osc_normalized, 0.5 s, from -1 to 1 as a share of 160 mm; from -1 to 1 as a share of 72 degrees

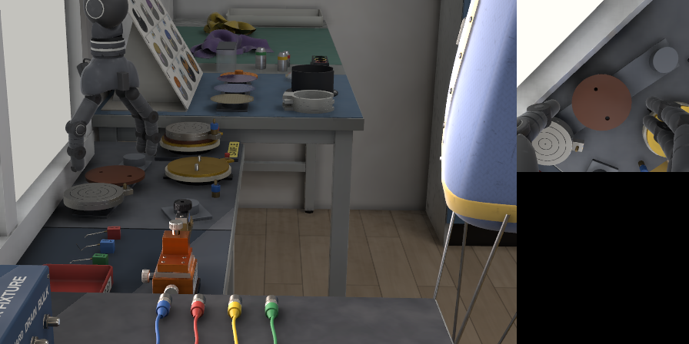R 761 -62 69, -1 -1 -100, -56 -83 1, 127, tips 0 -76 177, 15 74 178, -15 73 178. Camera 200 1361 512, 19 -93 -30, -98 -20 1

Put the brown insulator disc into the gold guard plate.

[-0.013, 0.002, -0.104, 0.003, -0.005, 0.007, -0.55, 0.000, 0.047, 0.001, 0.000, -0.019, 0.002, 0.000, -0.030, 0.001]
